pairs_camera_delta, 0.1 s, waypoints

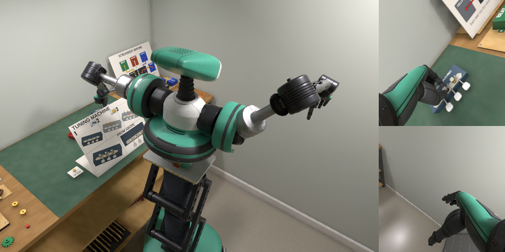R 563 -70 1210, -5 78 62, 50 -52 69, 96, tips 15 -12 123, 21 106 124, 4 106 125, -13 107 122, -28 104 102. L -574 -130 1776, -5 79 62, 54 54 -65, 0, tips 15 -37 123, 16 -59 125, 7 -44 64, -10 -41 57, -22 -41 51. Base. Camera 1092, 5 -78 -62

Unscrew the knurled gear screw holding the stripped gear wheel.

R: position x=+0 y=+1 z=+1 rotation rx=+0.1 ry=+0.1 rz=+0.0 | L: position x=+1 y=+0 z=+1 rotation rx=+0.4 ry=-7.0 rz=-5.6 grip=+1 thumb thumb_x=+2 thumb_y=-15 thumb_z=-6 index index_x=+3 index_y=+16 index_z=-6 middle middle_x=+0 middle_y=-1 middle_z=-1 ring ring_x=+0 ring_y=+0 ring_z=+0 little little_x=+0 little_y=+0 little_z=+0 | base forward=+0 left=+0 turn_left=+0.0
